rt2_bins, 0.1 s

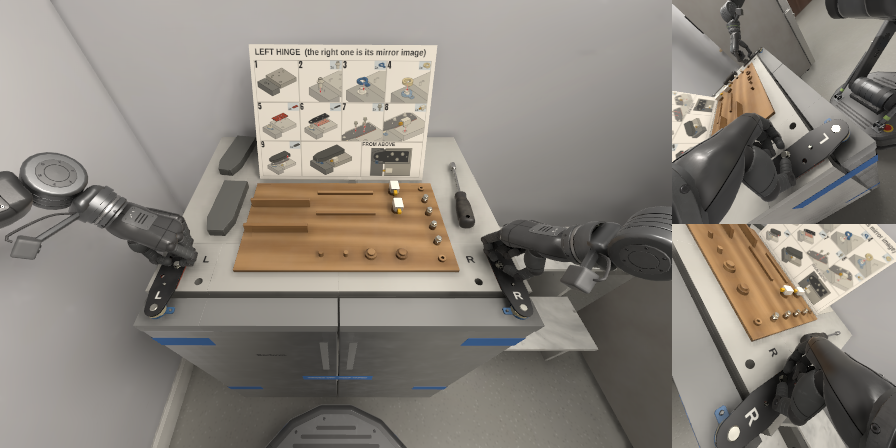R 413 -318 7, 3 2 -100, 86 51 3, 7, tips 17 31 106, 18 62 108, 6 44 72, -10 40 63, -21 40 57. L 414 309 8, -1 -4 -100, 8 100 -4, 6, tips 17 -31 106, 18 -63 108, 6 -43 73, -10 -41 63, -21 -39 58. Base. Head 0 43. Camera 129 0 464, 65 0 -76, 0 -100 0

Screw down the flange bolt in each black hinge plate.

0 128 128 128 128 128 156 236 128 128 128 128 128 128 128 128 128 128 128 129 128 128 128 128 128 128 128 128 155 236 128 128 128 128 128 128 128 128 128 128 128 128 128 128 128 128 128 128 128 128
